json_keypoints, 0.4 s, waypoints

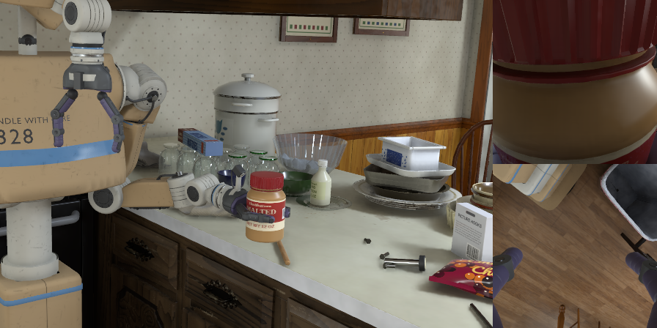R 299 0 298, 0 0 -100, 79 61 0, 100, tips 0 -59 146, 0 58 147. L 405 404 119, 98 17 -6, 17 -99 -1, 40, tips 0 33 143, 0 -23 142. Camera 1432 -561 527, -75 63 -21, 64 77 4
{"right": {"points": [299.8, -0.1, 418.5, 251.8, -36.6, 298.7, 347.1, 36.1, 298.3], "thumb": [0.0, -58.8, 146.5], "index": [0.0, 57.6, 147.0]}, "left": {"points": [287.1, 383.0, 126.0, 410.2, 374.1, 118.4, 399.9, 433.3, 119.0], "thumb": [0.0, 33.3, 143.3], "index": [0.0, -23.4, 141.9]}}

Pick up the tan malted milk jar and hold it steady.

{"right": {"points": [299.7, 0.0, 418.7, 251.6, -36.6, 298.9, 347.2, 36.3, 298.6], "thumb": [0.0, -59.0, 146.4], "index": [0.0, 58.0, 147.0]}, "left": {"points": [275.0, 285.6, 142.6, 385.9, 235.0, 134.1, 396.7, 279.2, 134.6], "thumb": [0.0, -1.4, 130.9], "index": [0.0, 19.6, 121.9]}}
